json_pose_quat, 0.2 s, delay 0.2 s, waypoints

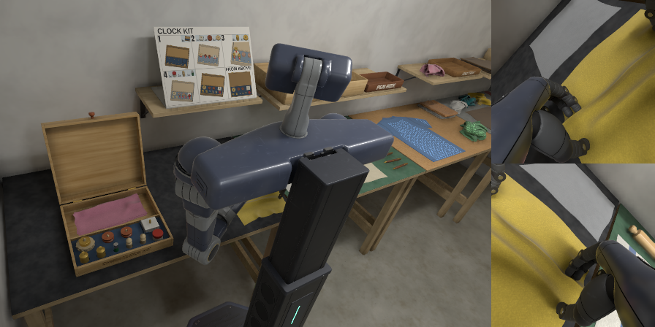R 356 -327 15, 1 1 -100, 99 12 1, 40, tips 15 14 124, 24 68 125, 6 70 125, -10 40 66, -22 39 60. L 367 -129 15, 1 0 -100, -98 19 -1, 39, tips 15 -14 124, 24 -67 125, 6 -69 125, -10 -40 66, -22 -39 60. Base. Camera -476 520 996, 64 -50 -59, -52 -84 15
{"right": {"position": [0.356, -0.327, 0.015], "rotation": [0.001, 0.663, 0.749, 0.005], "gripper": 0.040, "thumb": [0.015, 0.014, 0.124], "index": [0.024, 0.068, 0.125], "middle": [0.006, 0.070, 0.125], "ring": [-0.010, 0.040, 0.066], "little": [-0.022, 0.039, 0.060]}, "left": {"position": [0.367, -0.129, 0.015], "rotation": [0.003, -0.638, 0.770, -0.004], "gripper": 0.039, "thumb": [0.015, -0.014, 0.124], "index": [0.024, -0.067, 0.125], "middle": [0.006, -0.069, 0.125], "ring": [-0.010, -0.040, 0.066], "little": [-0.022, -0.039, 0.060]}, "base": [0.000, 0.000, 0.000]}

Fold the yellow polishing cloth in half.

{"right": {"position": [0.356, -0.328, 0.012], "rotation": [0.001, 0.663, 0.749, 0.003], "gripper": 0.032, "thumb": [0.015, 0.015, 0.124], "index": [0.024, 0.059, 0.125], "middle": [0.006, 0.063, 0.125], "ring": [-0.011, 0.040, 0.066], "little": [-0.021, 0.039, 0.059]}, "left": {"position": [0.367, -0.128, 0.013], "rotation": [0.002, -0.637, 0.771, -0.001], "gripper": 0.031, "thumb": [0.015, -0.016, 0.124], "index": [0.024, -0.061, 0.126], "middle": [0.006, -0.061, 0.125], "little": [-0.021, -0.039, 0.060]}}
